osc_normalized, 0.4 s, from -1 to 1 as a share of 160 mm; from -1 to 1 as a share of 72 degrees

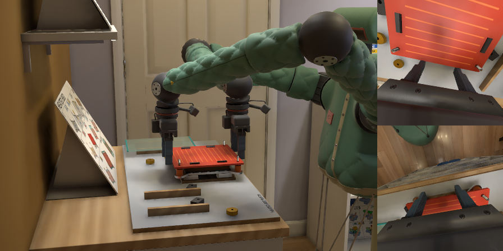R 547 174 68, -2 -1 -100, -2 100 -1, 70. L 767 194 70, 2 0 -100, -2 100 0, 70. Base. Camera 900 1602 501, -14 -96 -23, -99 14 -1

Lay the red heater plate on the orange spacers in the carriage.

[-0.001, -0.001, -0.035, 0.000, 0.000, 0.000, -0.26, -0.003, 0.004, -0.032, 0.000, 0.000, 0.000, -0.27, 0.000, 0.000, 0.000]
